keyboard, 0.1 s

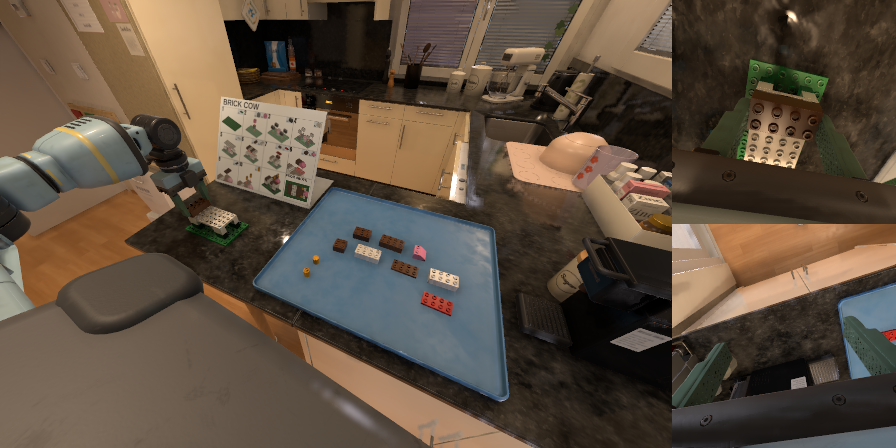R 353 217 -41, 0 100 0, -87 0 50, 110. L -405 401 513, 0 100 0, 41 0 91, 62. Base. Head 30 43. Camera 1386, 0 68 73, 100 0 0

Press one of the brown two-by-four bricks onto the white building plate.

L> f5 x10
